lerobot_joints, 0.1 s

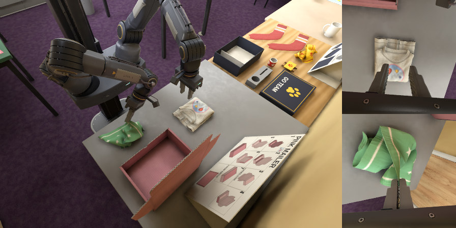R joints -18 56 23 99 -60 89 54, 404 -93 94, 1 -64 -77, 39 -70 59, 2. L joints -12 38 4 73 -22 76 -69, 547 142 222, 0 0 -100, -100 0 0, 35. Torso joints 505. Base. Camera 867 -265 832, -39 39 -83, 68 73 2
{"right_j1.pos": -18.4, "right_j2.pos": 56.3, "right_j3.pos": 23.0, "right_j4.pos": 99.2, "right_j5.pos": -60.1, "right_j6.pos": 89.4, "right_j7.pos": 53.9, "right_grip.pos": 2, "left_j1.pos": -11.8, "left_j2.pos": 37.7, "left_j3.pos": 3.8, "left_j4.pos": 72.8, "left_j5.pos": -22.3, "left_j6.pos": 75.8, "left_j7.pos": -68.6, "left_grip.pos": 32, "t1.pos": 505.3, "forward.pos": 0.0, "left.pos": 0.0, "turn_left.pos": 0.0}

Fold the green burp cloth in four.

{"right_j1.pos": -14.3, "right_j2.pos": 52.2, "right_j3.pos": 26.7, "right_j4.pos": 101.8, "right_j5.pos": -61.2, "right_j6.pos": 87.7, "right_j7.pos": 45.8, "right_grip.pos": 0, "left_j1.pos": -11.8, "left_j2.pos": 37.7, "left_j3.pos": 3.8, "left_j4.pos": 72.8, "left_j5.pos": -22.3, "left_j6.pos": 75.8, "left_j7.pos": -68.6, "left_grip.pos": 32, "t1.pos": 505.2, "forward.pos": -0.1, "left.pos": -0.2, "turn_left.pos": 0.0}
